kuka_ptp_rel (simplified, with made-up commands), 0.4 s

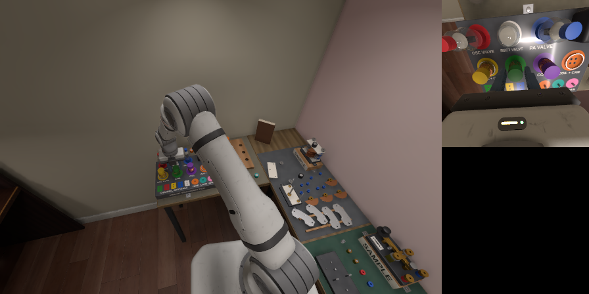R joints -32 50 92 0 38 25, 564 310 800, 0 0 -100, 12 -99 0, 39. Torso joints 495. Base. Camera 4 142 1527, 68 -8 -73, -11 -99 0

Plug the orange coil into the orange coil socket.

PTP_REL {A1 0.00, A2 -0.01, A3 -0.09, A4 0.00, A5 0.12, A6 0.00}
GRIP(40.0)
SET_torso({t1 0.9})
